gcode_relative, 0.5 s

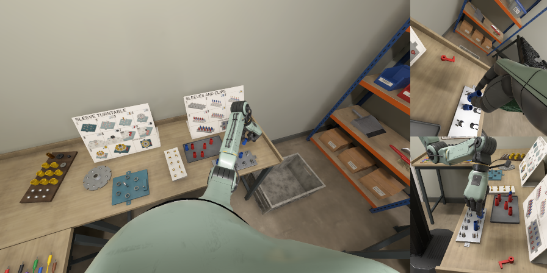R 559 -420 147, -5 18 -98, -21 -96 -16, 6, tips 19 38 149, 21 72 150, 8 54 76, -13 51 67. Base. Head -17 52. Camera 102 -22 884, 59 -18 -79, -29 -96 0

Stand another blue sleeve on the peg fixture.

G91 G1 X-32.5 Y-21.8 Z-45.3 A-10.8 B-2.6 C-31.4 S0.0
